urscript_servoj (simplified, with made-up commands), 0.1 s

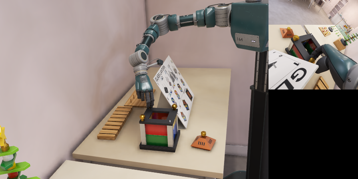R joints 84 49 -105 85 116 -41 -48, 578 -142 162, 0 1 -100, 37 93 1, 18, tips 14 31 124, 24 65 125, 6 63 125, -10 41 56, -22 41 51. Torso joints 818. Base. Camera 1222 892 714, -45 -81 -36, -85 51 -9
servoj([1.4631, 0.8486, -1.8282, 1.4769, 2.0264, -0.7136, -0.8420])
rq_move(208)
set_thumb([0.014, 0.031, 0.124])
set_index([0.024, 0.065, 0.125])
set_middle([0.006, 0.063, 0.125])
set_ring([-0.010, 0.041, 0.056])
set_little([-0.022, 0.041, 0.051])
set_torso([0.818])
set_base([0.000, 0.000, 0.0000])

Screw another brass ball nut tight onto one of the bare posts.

servoj([1.4016, 0.8138, -1.7237, 1.3879, 2.0796, -0.8697, -1.0536])
rq_move(203)
set_thumb([0.014, 0.029, 0.124])
set_index([0.024, 0.066, 0.125])
set_middle([0.006, 0.064, 0.125])
set_ring([-0.009, 0.041, 0.056])
set_little([-0.021, 0.041, 0.051])
set_base([0.000, 0.000, -0.0003])
